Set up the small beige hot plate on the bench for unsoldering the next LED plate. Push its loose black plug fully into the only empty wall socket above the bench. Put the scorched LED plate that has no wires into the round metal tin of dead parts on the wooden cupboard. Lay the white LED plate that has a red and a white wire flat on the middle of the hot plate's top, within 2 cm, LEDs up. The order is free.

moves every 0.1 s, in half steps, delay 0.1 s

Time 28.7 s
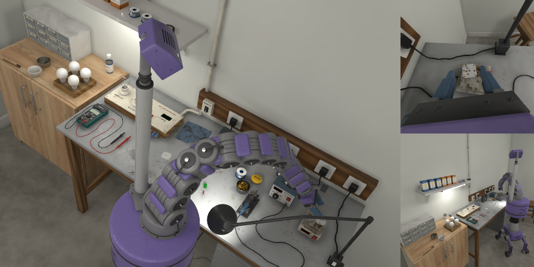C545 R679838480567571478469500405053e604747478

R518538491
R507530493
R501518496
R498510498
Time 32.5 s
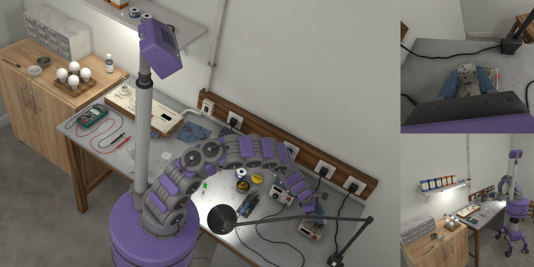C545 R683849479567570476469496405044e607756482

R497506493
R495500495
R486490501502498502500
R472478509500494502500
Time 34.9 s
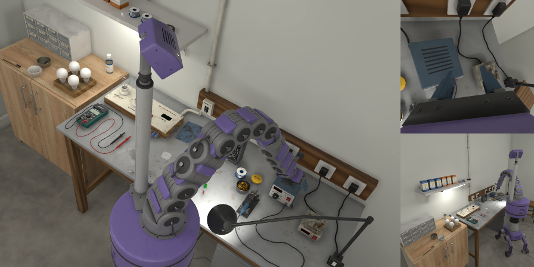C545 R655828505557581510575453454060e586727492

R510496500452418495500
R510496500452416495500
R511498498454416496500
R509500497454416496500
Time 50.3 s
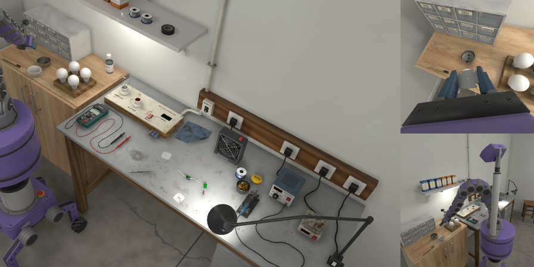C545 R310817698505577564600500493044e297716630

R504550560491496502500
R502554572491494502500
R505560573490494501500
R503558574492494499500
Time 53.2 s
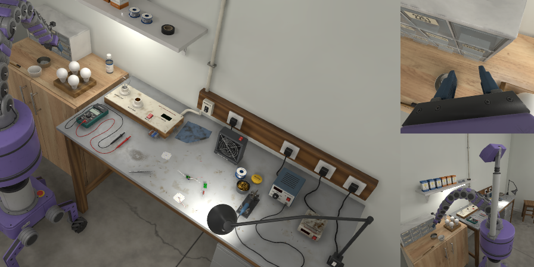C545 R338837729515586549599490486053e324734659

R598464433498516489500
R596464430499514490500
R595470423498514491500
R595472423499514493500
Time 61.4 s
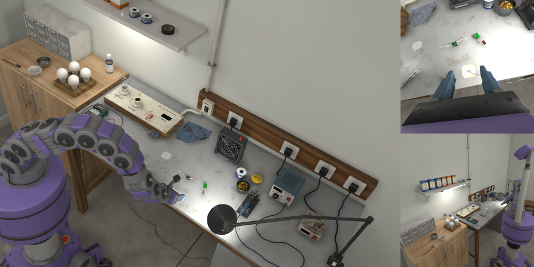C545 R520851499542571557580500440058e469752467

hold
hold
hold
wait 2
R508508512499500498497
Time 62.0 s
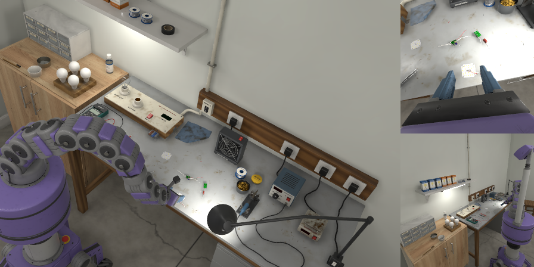C545 R520852500543571556580500439058e469752467

R515520524499502498497
R519528531500502500500
R518530530500502500500
R512530519500502500500
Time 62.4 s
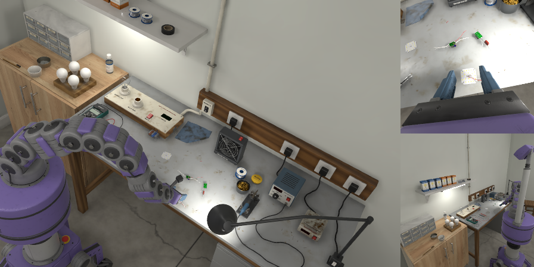C545 R525858505543571556579500439055e472759471

R502524509
R500514503
R500506500
R500504500
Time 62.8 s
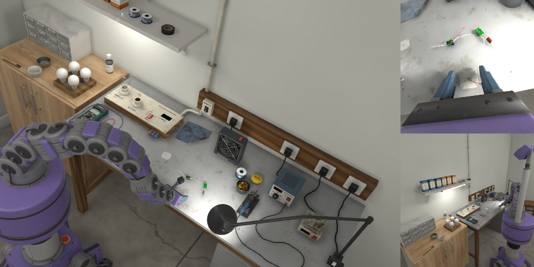C545 R525862507543571556579500438055e474762472

R497504500
R496506501
R497506500
R497504500
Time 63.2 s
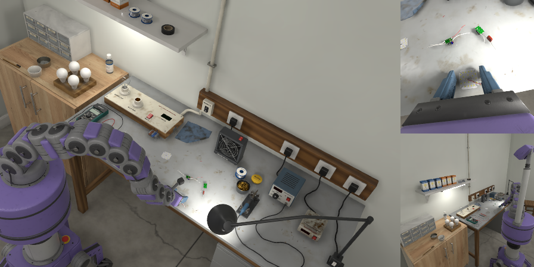C545 R525864507544571555579500438055e474764472

R497504500
R497506500
R497508500
hold
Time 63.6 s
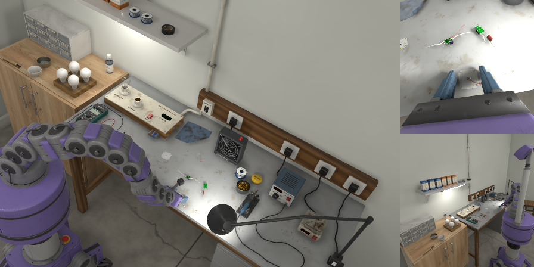C545 R525864507544570556579500438055e474765471

hold
R497508500497500500485
hold
hold
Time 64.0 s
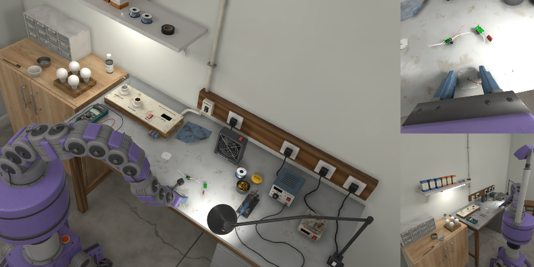C545 R525864507544570556579500438051e474765471

hold
hold
hold
R497490503497502500494
R497472505
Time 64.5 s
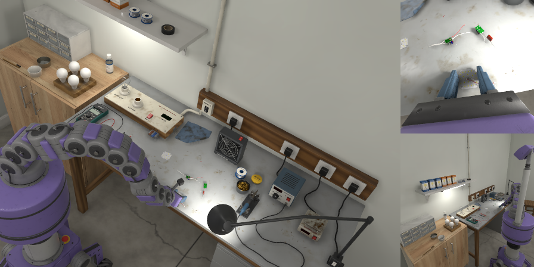C545 R525864506544571556579500438044e474764472

R499446511498508501500
R500428516498514501500
R500420521498520501500
R498422525498524501500
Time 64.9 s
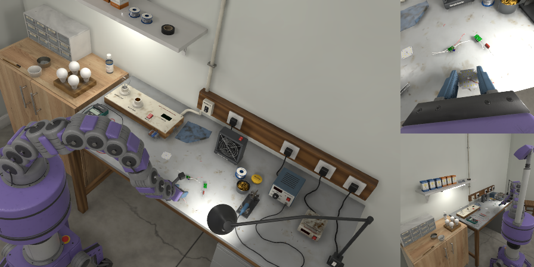C545 R526853509547572551574500432044e470751479

R502422530498528501500e468428549
R501426534498532501500e467434553
R502428538498536501500
R502430541498538501500
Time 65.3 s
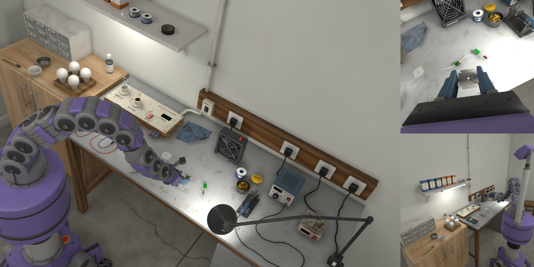C545 R527837516557572539557500418044e462736492

R500434543500542500500
R500436543500542497500
R502440538502538496500
R501452531502530496500
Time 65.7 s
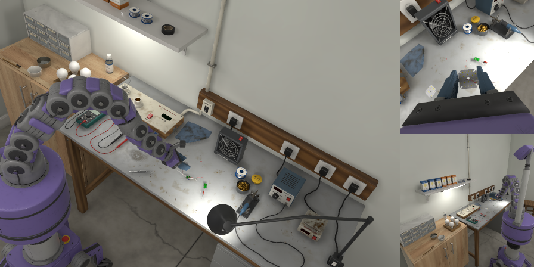C545 R527824525566572521530500405044e452727515

R500470518500518497500
hold
R499498498
hold
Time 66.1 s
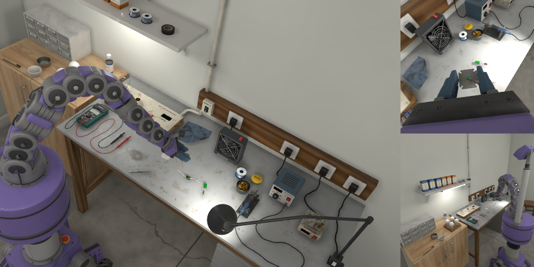C545 R528819528569571513519500402044e449726522

hold
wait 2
R497496497
hold
hold
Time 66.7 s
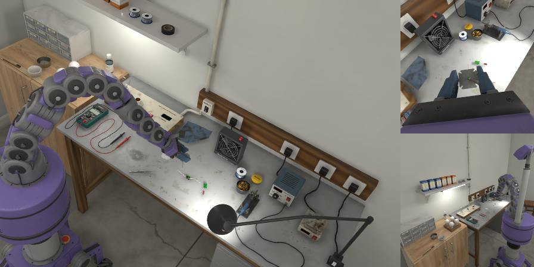C545 R528819528569571513519500402044e449726522

hold
B501498500
B502492500
B504485500
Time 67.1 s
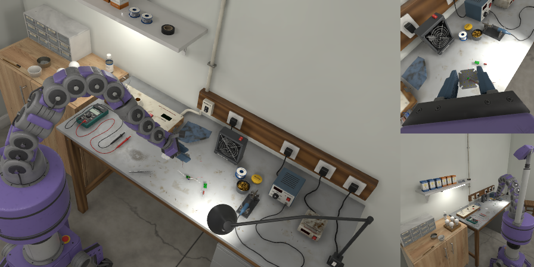C545 R528819528569571513519500402044e449726522

B507476500
B510468500
B512461500
B514455500
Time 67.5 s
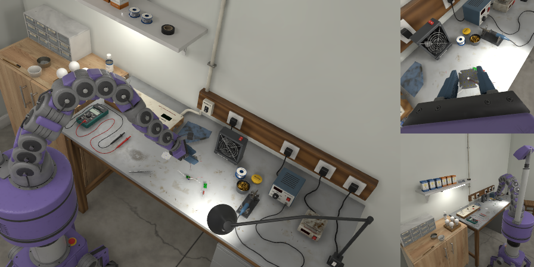C545 R541819524569571513519499402044e464726516

B516450500
B517445500
B518441500
B519437500
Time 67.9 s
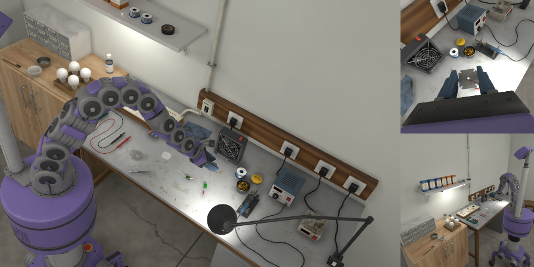C545 R562819517569571513519500402044e480726511

B520435500
B521433500
B521432500
B521432500
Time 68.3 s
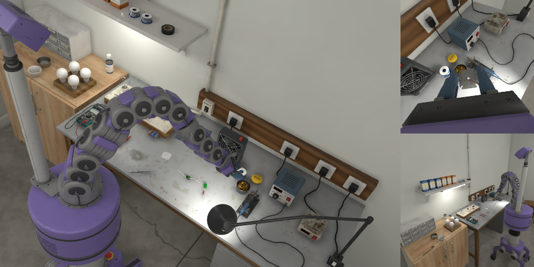C545 R594819507569571513519500402044e515726500

B520433500
B520436499
B519440499
B517444500
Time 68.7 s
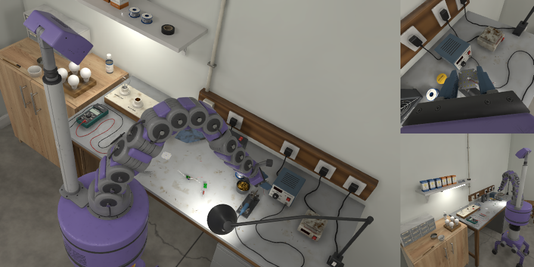C545 R619819498569571513519500402044e537726493

B515449500
B514455500
B513461500
B510467500
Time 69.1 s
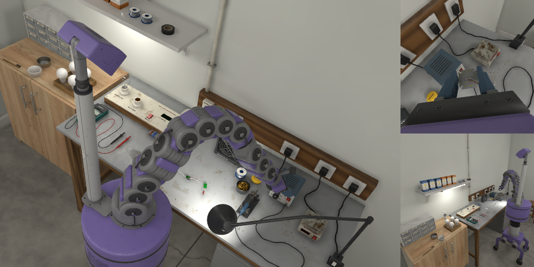C545 R643819491569571513519500402044e562725485

B507475500
B505483500
B503491500
hold
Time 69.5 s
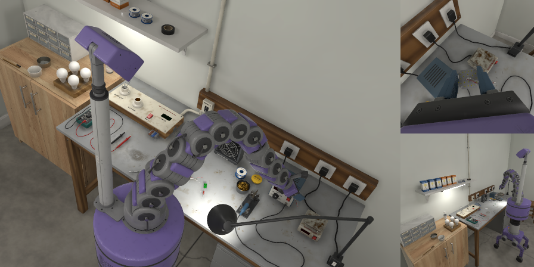C545 R650819488569571513519500402044e569725483

hold
hold
hold
hold
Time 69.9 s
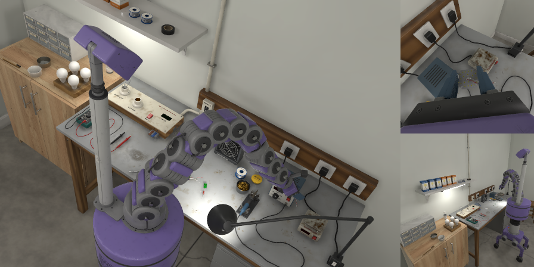C545 R650819489569571513519499402044e570725483

hold
hold
hold
R497496500
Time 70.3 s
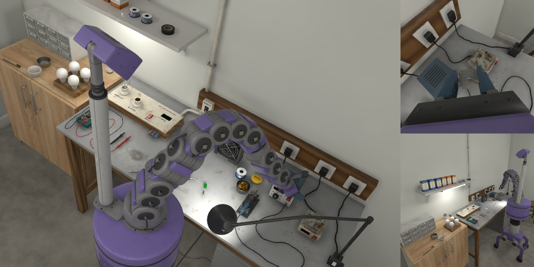C545 R650819488569571513519500402044e571726482

hold
R505502493
R517514483
R532526469
R544538459
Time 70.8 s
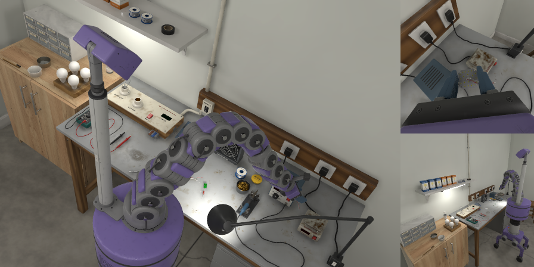C545 R654822485569571513519500402044e576729479

R550546454
R550548456
R536544465
R523536477
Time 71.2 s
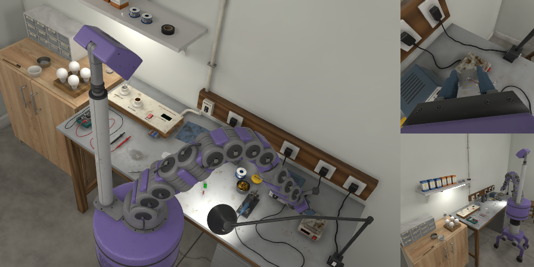C545 R665834476569571513519500402044e586739470

R511520491
hold
R496500498
hold
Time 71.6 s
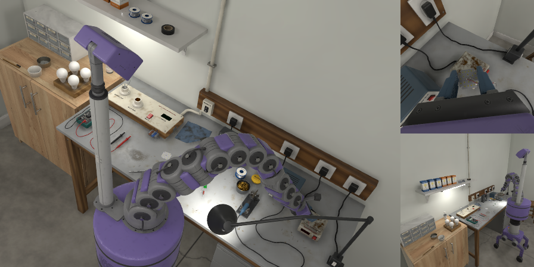C545 R666836474569571513519500402044e588742469

hold
R515506502
R535518506
R549528510
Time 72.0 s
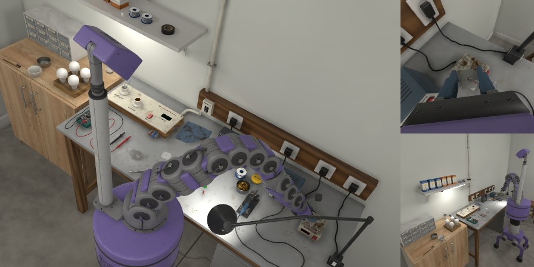C545 R670839475569571513519500402044e591746468

R550526512
R531530508502502499500
R515522505
R501516502
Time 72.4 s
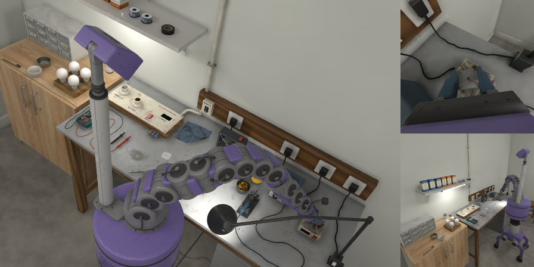C545 R678846476569571513518500402044e596754467

R498508501
R497504500
R498502501
R498502501
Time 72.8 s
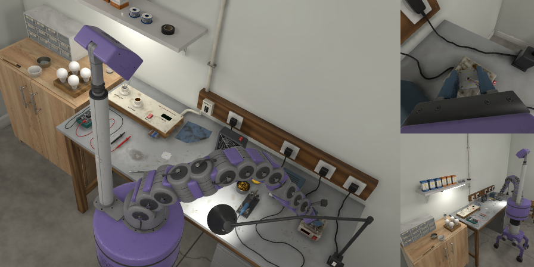C545 R678848476569571513518500402044e596756467

R498502501
R497502500
hold
hold
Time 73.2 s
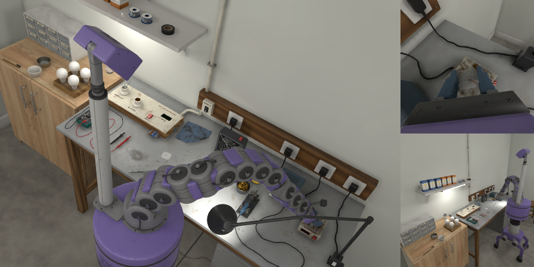C545 R678849476570570513518500402044e596757467

R497500500500500500514
R497498500
hold
R497494500
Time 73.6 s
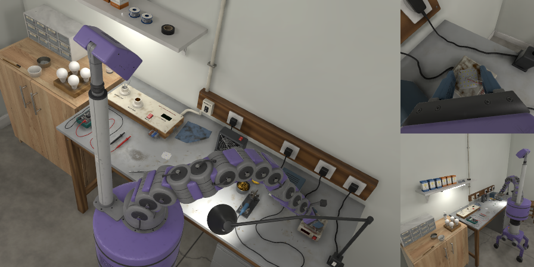C545 R678849476570570513518500402058e596757467

R493478498
R489458496
R475438493
R464430492
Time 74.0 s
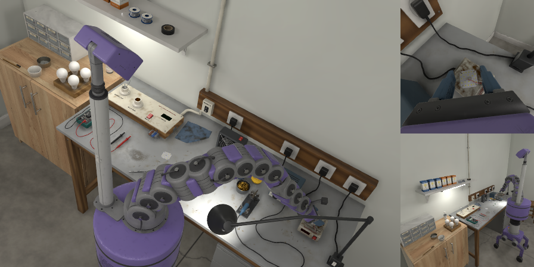C545 R676841476570570513518500402058e594750467

R459422493
R458428492
R465438494
R472456495
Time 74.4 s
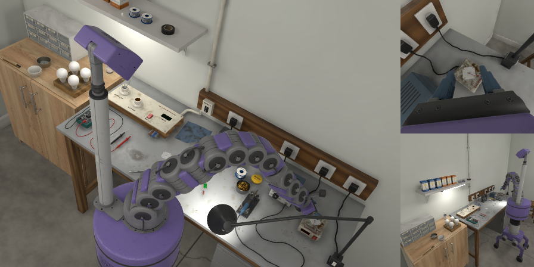C545 R668827474570570513519500402058e586735467

R485474498
R493490498
hold
hold
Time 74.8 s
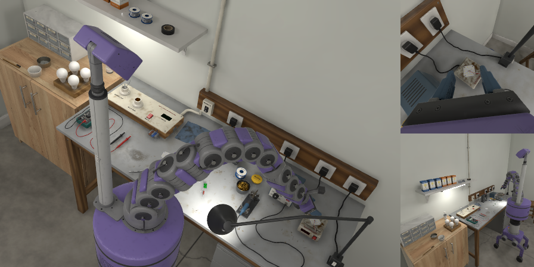C545 R666824474570570513519500402058e584732466

R497496500
hold
hold
hold
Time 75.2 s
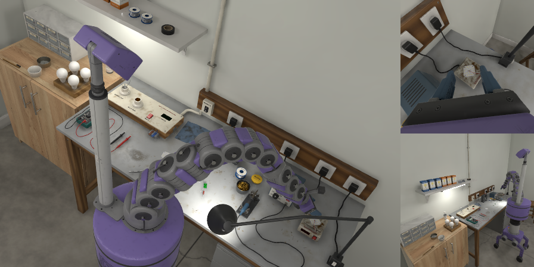C545 R666824474570570513519500402058e584732466

hold
hold
hold
hold
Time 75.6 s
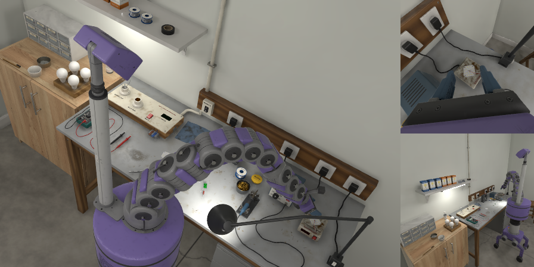C545 R666824474570570513519500402058e584732466

done
